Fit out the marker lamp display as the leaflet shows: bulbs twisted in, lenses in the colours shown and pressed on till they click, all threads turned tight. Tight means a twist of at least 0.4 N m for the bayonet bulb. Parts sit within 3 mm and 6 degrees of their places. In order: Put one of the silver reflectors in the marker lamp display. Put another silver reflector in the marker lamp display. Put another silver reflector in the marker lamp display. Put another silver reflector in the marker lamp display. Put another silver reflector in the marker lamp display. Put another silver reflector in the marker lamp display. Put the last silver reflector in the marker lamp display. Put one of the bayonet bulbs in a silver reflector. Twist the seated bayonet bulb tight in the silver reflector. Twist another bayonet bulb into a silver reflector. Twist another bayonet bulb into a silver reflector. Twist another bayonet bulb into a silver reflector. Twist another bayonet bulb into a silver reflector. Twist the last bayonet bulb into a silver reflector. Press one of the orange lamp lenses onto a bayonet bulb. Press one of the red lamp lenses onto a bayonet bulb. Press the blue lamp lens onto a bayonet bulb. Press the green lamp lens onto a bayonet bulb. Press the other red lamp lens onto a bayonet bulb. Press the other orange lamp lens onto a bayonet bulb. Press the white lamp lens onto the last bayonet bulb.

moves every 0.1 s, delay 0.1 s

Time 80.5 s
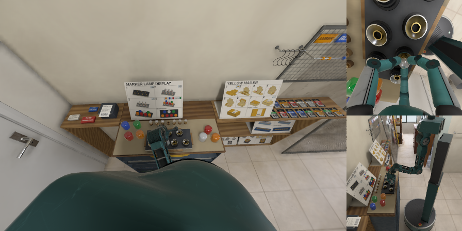C555 R488682325500600501472501404017t500483650i514508651m485508651e507648252 E525555

R500504500500533500500
R500504500500533500500
R500504500499533500500
R500505499499530500500
R499505500499519499500
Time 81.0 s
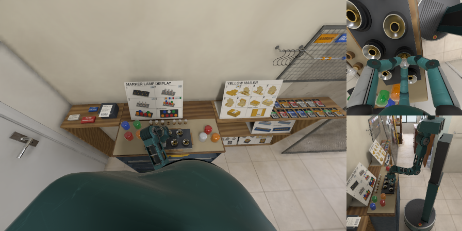C555 R488682325499600501426500433016t500484650i514508651m486508650e503647259 E525555

R500505500
hold
hold
R500502500t500518490i476486484m523487485
R500500500t500504498i494496497m506497497
Rt500499500i501500500m499500500
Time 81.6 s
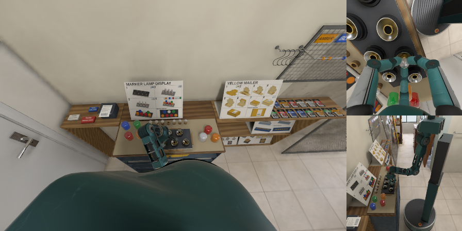C555 R488681325500600500420500440016t500484650i514508651m486508650e503647260 E525555

Rt500499500
Rt500498500i501501500m499501500
Rt500498500i501501500m498501500
Rt500497500i503502500m497502500
R500499500t500497500
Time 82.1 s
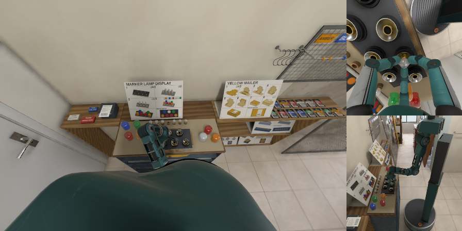C555 R488681324500600500419500442022t500480651i517510651m483510651e503647260 E525555

R500491500t500499500
R499483501t500498501i503502501m497501501
R493480511500495500500t500497501i503502501m497502501
R486483523500488500500t500496501i503502501
R480490533500484500500t500497501m498501501
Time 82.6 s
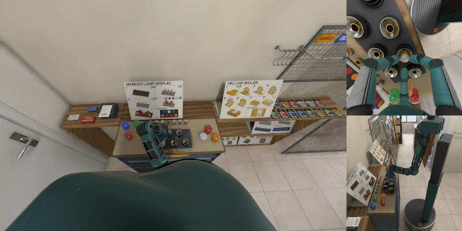C555 R485675328500600500422500438031t500476651i521512652m479512651e499645266 E525555

R477496539500483500500m498501501
R475499542500483500500
R475500542500483501500
R474500542501482501500
R474500542501482501500
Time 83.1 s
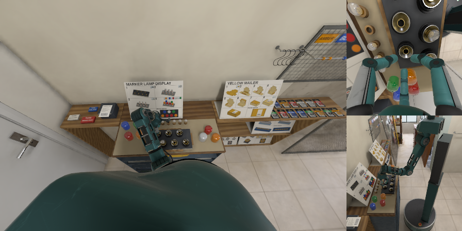C555 R473673348500600499445499416035t500474652i522513652m477513652e491637281 E525555

R476503539501484501500
R480507535501486501500
R486511524501490501500
R493511513501493500500
R498507505
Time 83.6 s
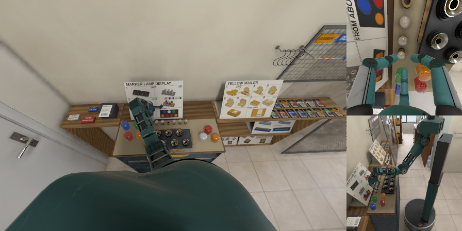C555 R462676365500600499468499405035t500474652i522513652m477513652e486630292 E525555

R500503501
R500501500501500501500
hold
R500501500
R500509500
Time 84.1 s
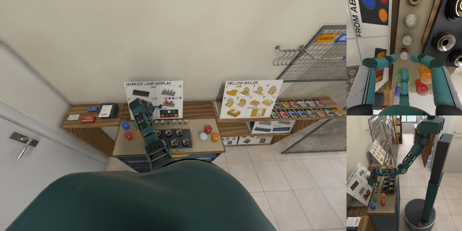C555 R462678367500600500470500405035t500474652i522513652m477513652e486630292 E525555

R500519499
R501522499
R500519500t500502500i499499500m502499500
R500512500t500507500i494496500m506496500
R500505500t500509500i493496500m508495500
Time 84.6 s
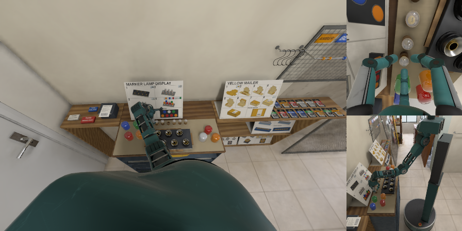C555 R462687366500600500470500405034t500475652i522513652m478513652e487631291 E525555

R500502500t500505498i493496497m507496497
Rt500501500i499500500m501499500
Rt500505498i494497497m506496497
Rt500513495i485491493m516491492
R500498500t500520490i476486485m525486484
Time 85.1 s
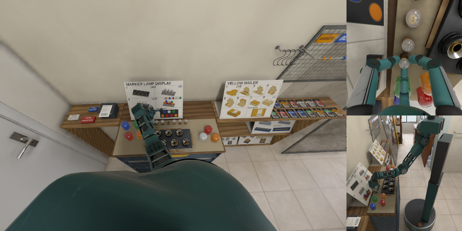C555 R462688366500600500470500405021t500482652i516509652m483510652e487631291 E525555

R500491500t500520489i475485484m526485483
R500482500i476486484
R500471498500499500500
R501464494500497500500
R503471481500492500500
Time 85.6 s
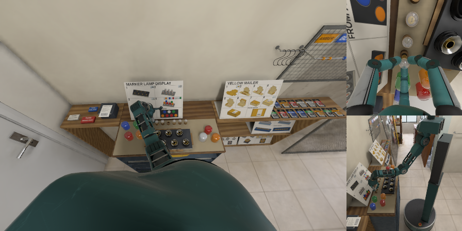C555 R462678366500600501471501404018t500483651i515509651m484509652e487631291 E525555

R505485466499486500500
R507495457499483499500
R507499456500482499500
R507501457499482500500
R506501458499483500500
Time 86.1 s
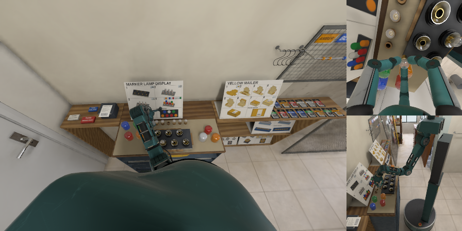C555 R465672347500600501498501400018t500483651i515509651m484509652e494641274 E525555

R506501459499483500500
R506502460499483500500
R505504465499484500500
R504507471499487500500
R502511482499492500500
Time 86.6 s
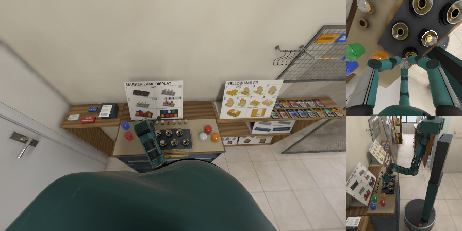C555 R468673326500600501528501404018t500483651i515509651m484509652e503647258 E525555

R501513494
R500510500
hold
hold
hold
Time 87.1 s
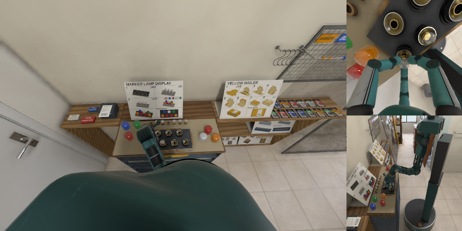C555 R468677323500600500532500405018t500483651i515509651m484509652e504647255 E525555

R500501500
R501503500
R501505500
R500505500
R500506500
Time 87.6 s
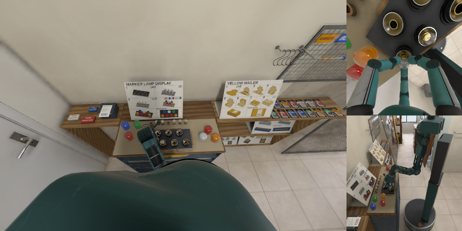C555 R468678323500600500532500405018t500483651i515509651m484509652e505648255 E525555

R500506500
R500506500
R500505500
R500505500
R500504500
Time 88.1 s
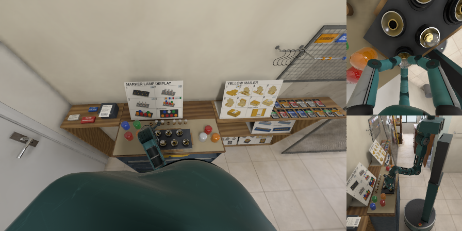C555 R468681324500600500532500405018t500483651i515509651m484509652e505648254 E525555

R500504499500510500500
R500504499500531500500
R500503499499548500500
R500503500499555500500
R500503500500556499500
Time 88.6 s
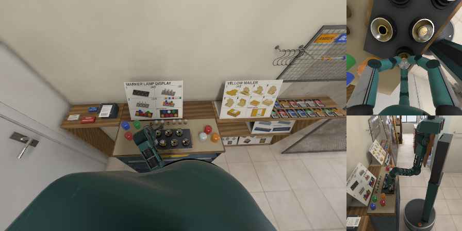C555 R468682324499600500483500401018t500483651i515509651m484509652e501647257 E525555

R500503500500556499500
R500501500500546499500t500511495i486492493m515491492
R500499500499524499500t500501500i499499500m502499500
R500498500499499500500t500499500i501500500m499500500
R500498500500474500500t500499500i501501500m499501500
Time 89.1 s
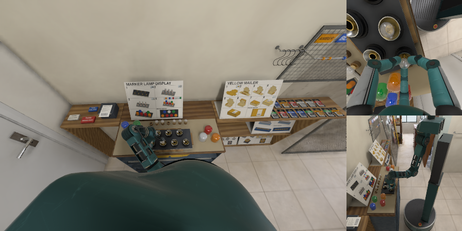C555 R468682323500600500423500436020t500482652i516509652m484510652e495645264 E525555

R500499500500456500500t500498499i501501499m499501499
R500499500500449500500t500498499i501501499m498501499
R500499500500449500500t500496500i503502500m497502500
R500500500501449501500
R501500501501457501500t500502501i498499501m503498501
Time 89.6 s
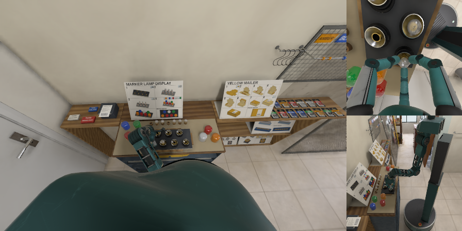C555 R468681324501600499495499400027t500478651i519511651m481511652e503647256 E525555

R501501500501477501500t500509501i492495501m509495501
R501501500500493500500t500510501i491495501
Rt500502499i496498498m504498498
Rt500508494i487493491m514492490
Rt500516489i478487483m523487483
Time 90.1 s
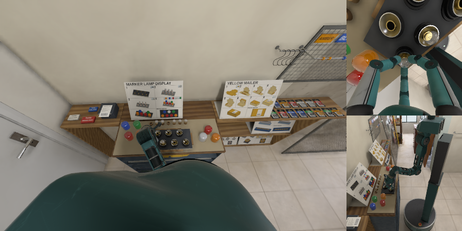C555 R468681324500600500525500403021t500482653i516509653m484509654e505648255 E525555

Rt500519489i476486483m525486482
Rt500517490m524486484
R500500500500501500500t500519489i475486483m526485482
R500502500500507500500t500526483i468481473m533481472
R500504500500514500500i466481472m534480471
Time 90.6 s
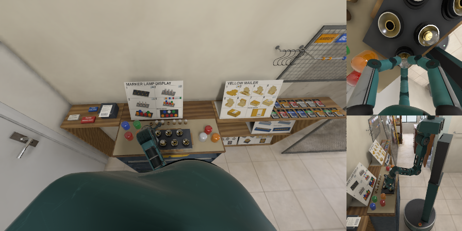C555 R468682324500600500523500403017t500484651i515509651m485509651e505648254 E525555

R501505500500524500500t500526483
R501505500500533500500
R500505500499538500500
R500504500499540500500
R500504500499540499500
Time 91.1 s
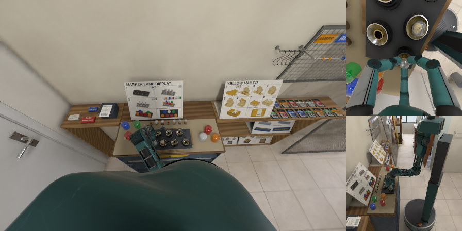C555 R468682324499600500472500404017t500484650i515508651m485509651e500647259 E525555

R500504500500539499500
R500505499500528499500
hold
hold
R500502500499503500500t500521487i471484478m530483477
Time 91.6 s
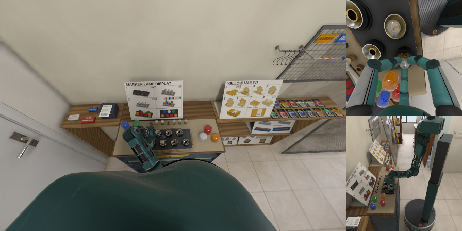C555 R468682324500600501434501425016t500485650i514508650m485508651e496645262 E525555

R500500500t500509496i487492493m514492493
Rt500500499i500500501m500500501
Rt500499500i501501500m499501500
Rt500499500i501501500m498501500
Rt500499499i502501499
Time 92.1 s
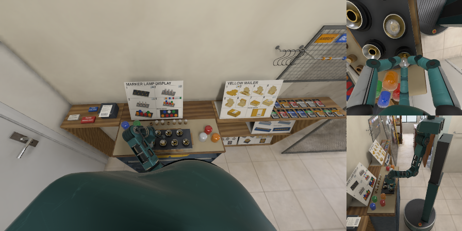C555 R468681324500600500433500426020t500482650i516509651m484509652e496645263 E525555

Rt500497500i503502500m497501500
R500498501
R500489501500499500500t500498500m498501499
R500480506500498500500t500499501i502501501m498501500
R502478521500495500500t500497502i503502501m497502501
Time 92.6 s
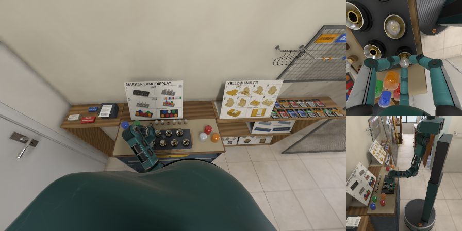C555 R468678324500600500433500426026t500479650i519511651m481511651e495645264 E525555

R504481537500492500500t500496502i503502501
R506488548500491500500t500496501
R506495552500490500500i502501501
R506499553500489500500m499501500
R506501552501489500500
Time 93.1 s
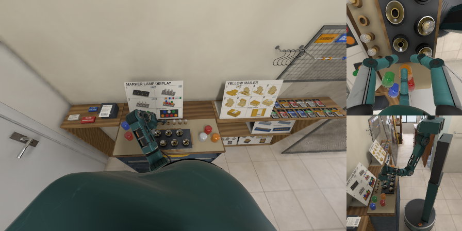C555 R471672346500600499445499416034t500475652i522513652m478513652e491638280 E525555

R506506547501490500500
R505511539501490500500
R503514526501492501500
R501513513501495501500
R500508504
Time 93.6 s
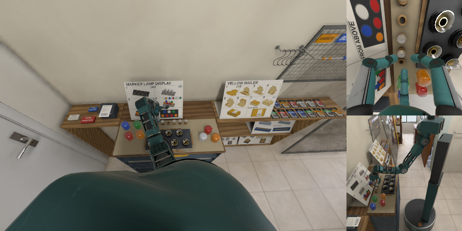C555 R473676366500600499460499408035t500474652i522513653m477513652e491632291 E525555

R500503500501499500500
hold
R500500500501500500500
R500502501
R500512500
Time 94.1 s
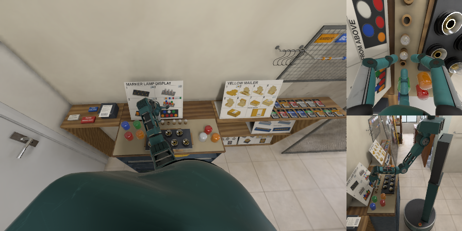C555 R473678367500600500462500408035t500474652i522513653m477513652e491632291 E525555

R500521499
R500522500
R500518500t500502500i497498500m502499500
R500510500t500508500i492495500m507496500
R500504500t500511501i490494500m510494501
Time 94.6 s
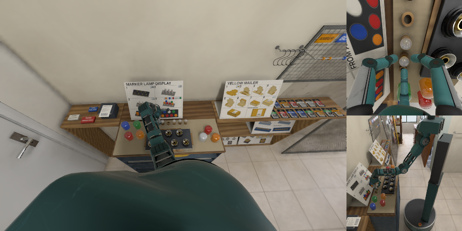C555 R473687367500600500462500408033t500475652i521512653m478513652e492633290 E525555

R500501500t500502499i496498498m504498498
Rt500509496i487493493m512493494
Rt500516491i478487486m521488486
Rt500520489i475485483m525486484
R500498500t500519490i476486484
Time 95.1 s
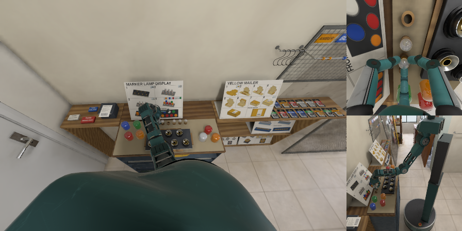C555 R473687367500600500462500408019t500482651i515508651m484509651e492633290 E525555

R500490500
R501479499
R502468497500499500500
R506464493500498500500
R516474481500495500500
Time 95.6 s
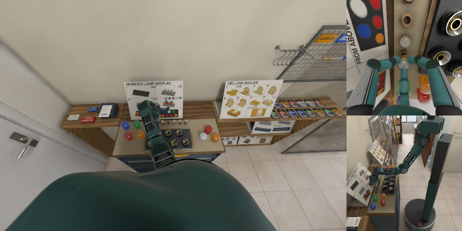C555 R473677366500600501463501407018t500482651i514508651m484509651e492633290 E525555

R527487468499492500500
R532496461499492500500
R533499460499492500500
R532501460499492500500
R531501461500493500500
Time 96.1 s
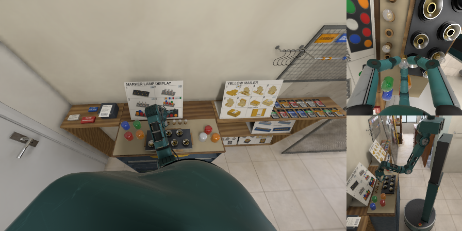C555 R488672349500600501476500403018t500483651i514508651m484509651e503643272 E525555

R532501461500494499500
R531502462499495499500
R528506466499496500500
R523510472499497500500
R515511482499497500500
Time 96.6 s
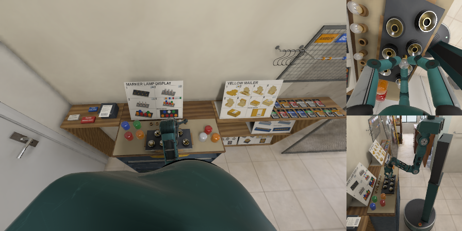C555 R504673329500600501485501401018t500483651i514508651m484509651e510648252 E525555

R507511491
R503507497500499499500
hold
hold
hold
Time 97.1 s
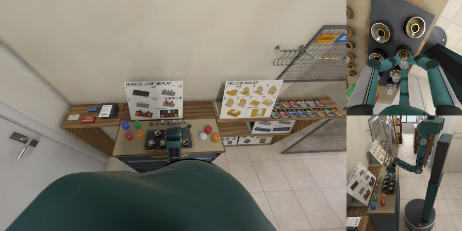C555 R507677325500600500488500401018t500483651i514508651m484509651e511648248 E525555

R499501501
R499502502
R499502502
R500502501
R500504500
R500505499
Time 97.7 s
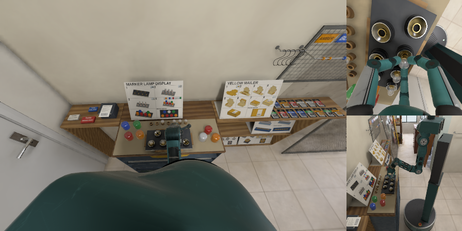C555 R507678326500600500488500401018t500483651i514508651m484509651e510648248 E525555

R500505499
R501506499
R502506500
R502505500
R501505499i477486485m524485484
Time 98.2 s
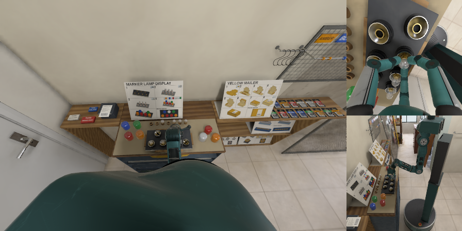C555 R507681326500600500488500401018t500482651i514508651m484509651e511648247 E525555

R501505499i477486485m524485484
R501503500500511500500i477486485m524485484
R501503500499532500500i477486485m524485484
R500503500499547500500i477486485m524485484
R500503500500551500500i477486485m524485484
